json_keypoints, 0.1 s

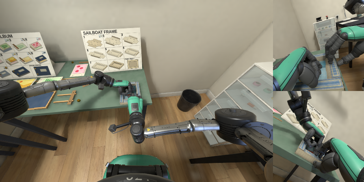R 453 35 26, 62 7 -78, 78 7 63, 15, tips 15 32 124, 21 62 126, 4 62 126, -13 63 121, -28 64 110. L 509 45 12, -29 -45 -85, -35 87 -34, 0, tips 21 -44 81, 17 -51 125, 6 -44 74, -10 -40 66, -22 -39 60. Base. Head 1 41. Camera 157 1 490, 63 1 -77, 1 -100 0
{"right": {"points": [378.4, 26.2, 119.2, 439.2, 33.9, 14.6, 466.6, 36.4, 36.6], "thumb": [14.9, 31.7, 124.4], "index": [20.7, 62.0, 125.7], "middle": [4.2, 61.8, 125.5], "ring": [-12.6, 62.6, 121.4], "little": [-27.5, 64.4, 109.7]}, "left": {"points": [542.9, 98.6, 113.8, 505.0, 53.3, 8.9, 512.1, 35.9, 15.7], "thumb": [20.9, -43.7, 80.8], "index": [16.7, -50.7, 125.3], "middle": [6.2, -43.7, 74.4], "ring": [-9.9, -40.0, 66.0], "little": [-22.4, -38.5, 60.0]}, "base": [0.0, 0.0, 0.000], "head": [0.013, 0.716]}

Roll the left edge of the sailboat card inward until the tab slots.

{"right": {"points": [378.3, 26.2, 118.9, 439.2, 34.0, 14.3, 466.5, 36.5, 36.3], "thumb": [14.6, 32.3, 124.9], "index": [20.6, 61.9, 125.7], "middle": [4.2, 61.9, 124.8], "ring": [-12.6, 62.5, 121.4], "little": [-27.5, 64.3, 109.7]}, "left": {"points": [546.6, 97.9, 117.1, 504.6, 54.7, 12.8, 511.7, 37.2, 19.1], "thumb": [20.9, -43.7, 80.9], "index": [15.7, -52.7, 125.3], "middle": [6.4, -43.9, 74.8], "ring": [-9.9, -40.0, 65.9], "little": [-22.6, -38.6, 59.3]}, "base": [-0.1, 0.0, 0.000], "head": [0.015, 0.716]}
